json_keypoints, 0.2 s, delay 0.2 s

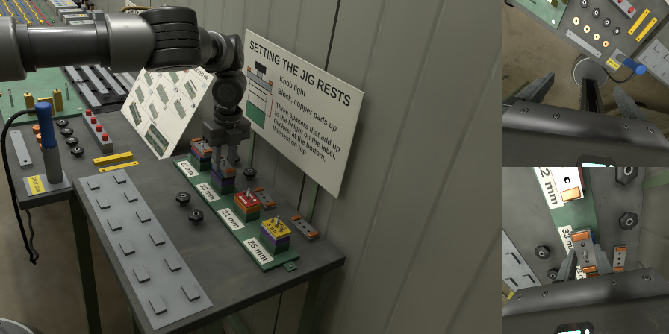R 614 -422 88, 0 0 -100, 94 -34 0, 32. L 352 160 349, 0 0 -100, 0 -100 0, 110. Base. Camera -126 -1008 683, 70 48 -53, 61 -79 10
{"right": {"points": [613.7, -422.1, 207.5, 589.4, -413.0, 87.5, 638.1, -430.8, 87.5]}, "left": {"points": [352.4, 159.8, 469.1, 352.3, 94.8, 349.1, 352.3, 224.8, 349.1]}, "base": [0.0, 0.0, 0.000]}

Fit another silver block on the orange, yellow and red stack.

{"right": {"points": [613.8, -422.0, 209.4, 584.9, -411.2, 89.4, 643.0, -432.4, 89.4]}, "left": {"points": [352.3, 160.1, 469.0, 352.3, 95.1, 349.0, 352.3, 225.1, 349.0]}}
